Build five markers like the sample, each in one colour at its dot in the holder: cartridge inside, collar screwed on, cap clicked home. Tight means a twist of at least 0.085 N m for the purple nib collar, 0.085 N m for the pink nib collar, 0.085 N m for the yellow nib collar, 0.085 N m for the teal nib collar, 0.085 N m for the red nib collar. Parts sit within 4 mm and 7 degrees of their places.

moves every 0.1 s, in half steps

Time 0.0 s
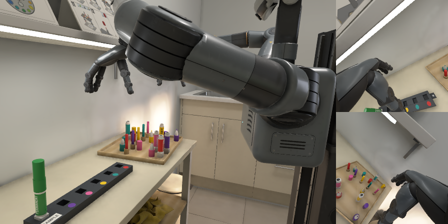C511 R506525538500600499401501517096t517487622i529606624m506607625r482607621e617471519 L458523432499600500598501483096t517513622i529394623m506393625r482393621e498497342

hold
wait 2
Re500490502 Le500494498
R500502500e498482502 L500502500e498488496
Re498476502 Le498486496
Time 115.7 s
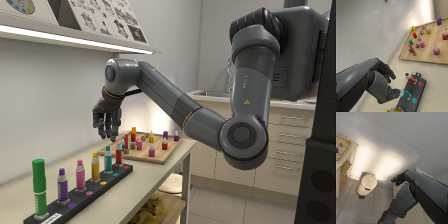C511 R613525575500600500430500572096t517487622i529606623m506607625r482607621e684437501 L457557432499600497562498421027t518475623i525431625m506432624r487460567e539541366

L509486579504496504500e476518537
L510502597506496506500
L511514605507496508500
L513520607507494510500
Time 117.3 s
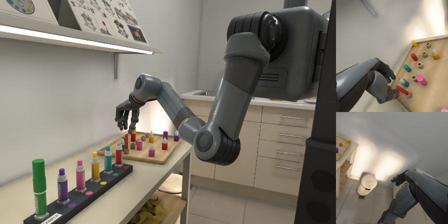C511 R613525575500600500430500572096t517487622i529606623m506607625r482607621e684437501 L463567481487599505567513427027t517475624i525432624m506431624r487460567e533551391

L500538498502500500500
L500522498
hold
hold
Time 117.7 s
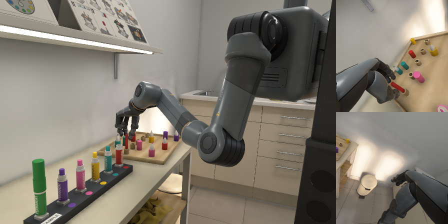C511 R613525575500600500430500572096t517487622i529606623m506607625r482607621e684437501 L463572481486599506567514427027t517475624i525432624m506431624r487460567e535552390

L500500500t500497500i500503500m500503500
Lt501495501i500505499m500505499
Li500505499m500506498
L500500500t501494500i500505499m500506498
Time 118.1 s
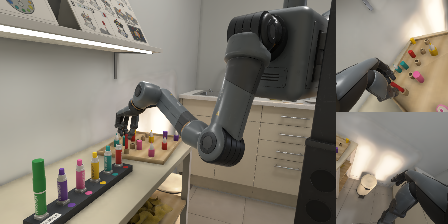C511 R613525575500600500430500572096t517487622i529606623m506607625r482607621e684437501 L463572481486599506567513427019t517472624i525436624m506436624r487460567e535552390

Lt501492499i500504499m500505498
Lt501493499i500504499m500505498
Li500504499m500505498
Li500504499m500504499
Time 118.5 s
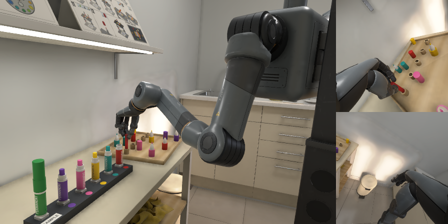C511 R613525575500600500430500572096t517487622i529606623m506607625r482607621e684437501 L463572481486599506567513427006t519465624i525441623m506442621r487460567e535552390

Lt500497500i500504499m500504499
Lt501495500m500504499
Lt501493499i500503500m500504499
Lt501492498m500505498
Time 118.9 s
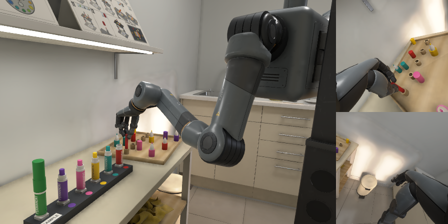C511 R613525575500600500430500572096t517487622i529606623m506607625r482607621e684437501 L463572481486599506567513427004t519464625i524443622m506445621r487460567e535552390

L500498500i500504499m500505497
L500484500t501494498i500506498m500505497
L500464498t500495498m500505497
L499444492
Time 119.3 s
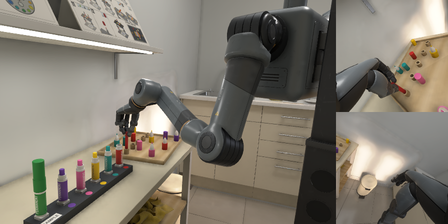C511 R613525575500600500430500572096t517487622i529606623m506607625r482607621e684437501 L463568481487599506567513427003t519465624i524444623m506447620r487460567e534551390

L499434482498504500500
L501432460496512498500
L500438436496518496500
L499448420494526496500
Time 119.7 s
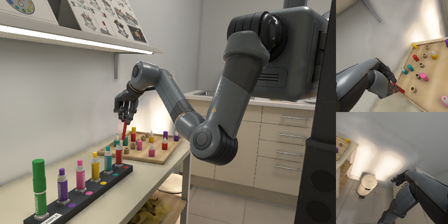C511 R613525575500600500430500572096t517487622i529606623m506607625r482607621e684437501 L463556475488599505563512423003t519465624i524444622m506448619r487460567e529549386

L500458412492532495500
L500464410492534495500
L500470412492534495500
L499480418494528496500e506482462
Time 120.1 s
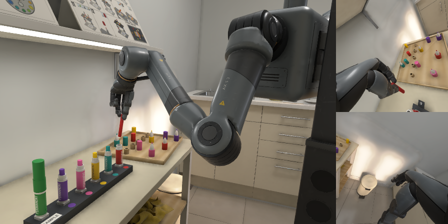C511 R613525575500600500430500572096t517487622i529606623m506607625r482607621e685437501 L463546454491600502541505409002t519465624i524445622m506448619r487460567e528543373

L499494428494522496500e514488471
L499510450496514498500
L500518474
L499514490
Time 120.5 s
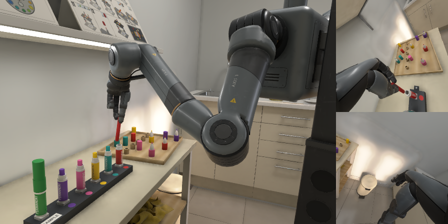C511 R613525575500600500430500572096t517487622i529606623m506607625r482607621e684437501 L463547442493600500531503405002t519465624i524445622m506448619r487460567e532541368

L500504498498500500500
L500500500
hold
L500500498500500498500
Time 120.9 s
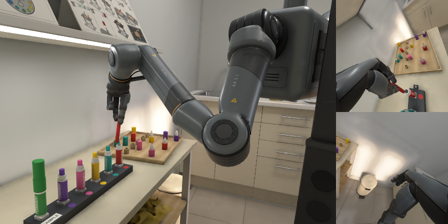C511 R613525575500600500430500572096t517487622i529606623m506607625r482607621e684437501 L463548442493600500531502405002t519465624i524445622m506448619r487460567e532541368

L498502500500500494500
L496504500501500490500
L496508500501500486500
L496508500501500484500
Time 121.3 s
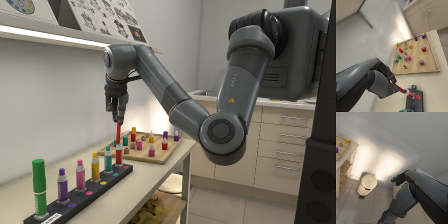C511 R613525575500600500430500572096t517487622i529606623m506607625r482607621e684437501 L462549442500600500531500405002t519465624i524445622m506448619r487460567e530541369

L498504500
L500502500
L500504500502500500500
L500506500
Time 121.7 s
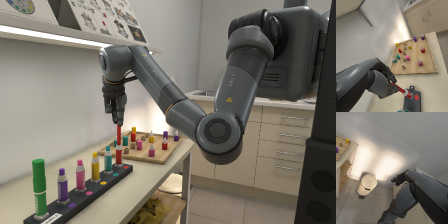C511 R613525575500600500430500572096t517487622i529606623m506607625r482607621e684437501 L462550442504600501531499405002t519465624i524445622m506448619r487460567e529541370

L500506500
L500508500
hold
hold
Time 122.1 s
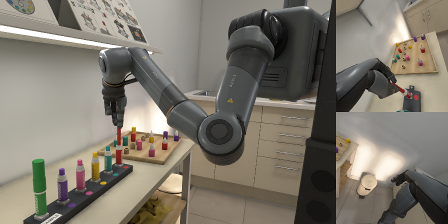C511 R613525575500600500430500572096t517487622i529606623m506607625r482607621e684437501 L462551442504600501531500405002t519465624i524445622m506448619r487460567e530541370

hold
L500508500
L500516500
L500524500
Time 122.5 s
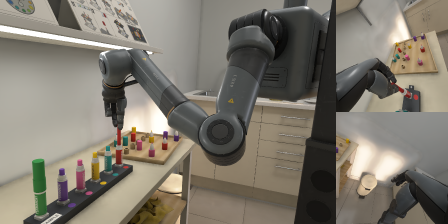C511 R613525575500600500430500572096t517487622i529606623m506607625r482607621e684437501 L462552442504600501531500405002t519465624i524445622m506448619r487460567e530541370

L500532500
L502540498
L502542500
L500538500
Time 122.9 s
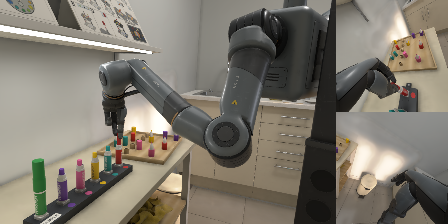C511 R613525575500600500430500572096t517487622i529606623m506607625r482607621e684437501 L462561442504600501531500405002t519465624i524445622m506448619r487460567e534542369

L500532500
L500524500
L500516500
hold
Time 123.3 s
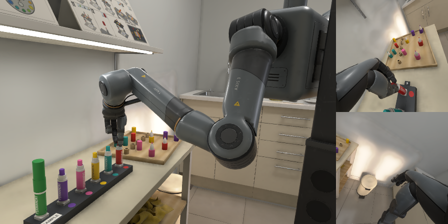C511 R613525575500600500430500572096t517487622i529606623m506607625r482607621e684437501 L462567442504600501531500405002t519465624i524445622m506448619r487460567e536543369

L500502500
hold
hold
Lt499498499m500503499
L500502500t500499500i500501500m500501500
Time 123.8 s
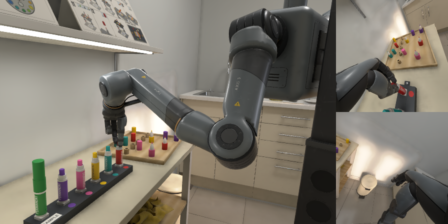C511 R613525575500600500430500572096t517487622i529606623m506607625r482607621e684437501 L462567442504600501531500405003t519466624i524445622m506448619r487460567e536543369

L500500500t501500500i500499500m500499500
Lt500501500i500498500m500498500
Li500497500m500497500
L500496500t500502499i500497500m500497500
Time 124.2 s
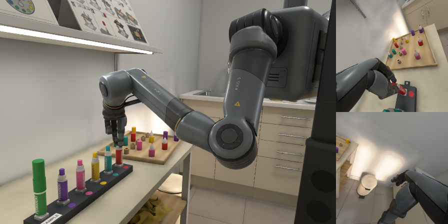C511 R613525575500600500430500572096t517487622i529606623m506607625r482607621e684437501 L462567442504600501531500405006t519468624i524443623m506447619r487460567e536543369

L500480500t500506500i501493501m500492502
L500462502t499510500i501488502m500486504
L505454508t498508500m500488504
L513454521500502498500m500492503
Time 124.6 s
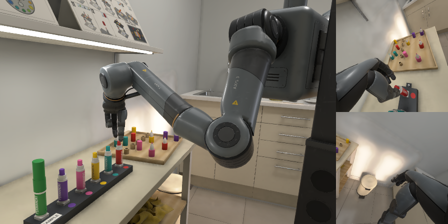C511 R613525575500600500430500572096t517487622i529606623m506607625r482607621e684437501 L462561442504600501531500405023t519475624i525433624m506436622r487460567e533542369

L524462540500504498500m500496501
L534478558500506500500m500498501e484508523
L543494575500508502500
L549504585500510502500
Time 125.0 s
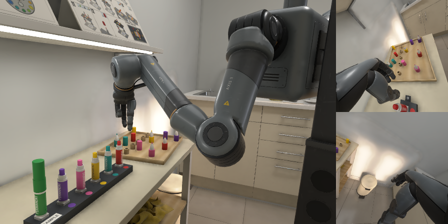C511 R613525575500600500430500572096t517487622i529606623m506607625r482607621e684437501 L470555455504600501527500404031t517477624i526430624m506430624r487460567e530543373

L553512588500512502500
L551516587500512502500
L551518585500514502500
L553518588502516500500e487514547
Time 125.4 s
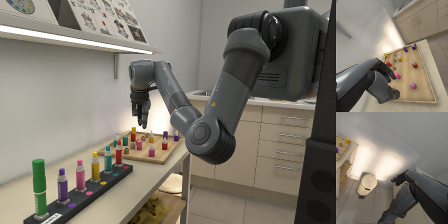C511 R613525575500600500430500572096t517487622i529606623m506607625r482607621e684437501 L481558474502600499517499401031t517477624i526430625m506430625r487460567e525545381

L551518587502514500500e489514551
L551516587502514502500e487510553
L551516585502516502500e487508553
L553516586502516502500e488508557
